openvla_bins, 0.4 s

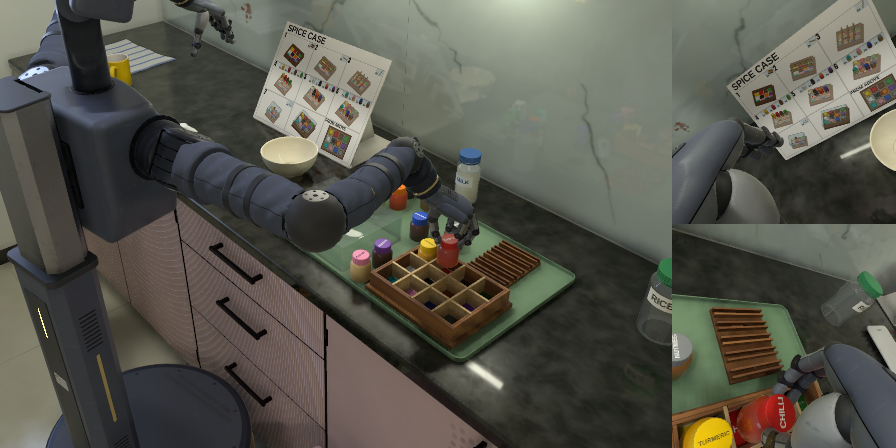R 231 30 1439, 0 82 57, 100 5 -6, 28, tips 15 25 124, 24 68 125, 6 68 125, -10 43 56, -22 41 51. L -301 -437 1732, 0 82 57, -64 44 -63, 96, tips 15 12 123, 21 -106 124, 4 -106 125, -13 -107 122, -28 -104 102. Base. Camera 960, 0 -82 -57

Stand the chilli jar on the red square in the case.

129 131 131 127 128 128 36 128 128 128 128 128 128 128 128 128 128 128 128 128 128 128 128 128 128 128 128 128 255 128 128 128 128 128 128 128 128 128 128 128 128 128 128 128 128 128 128
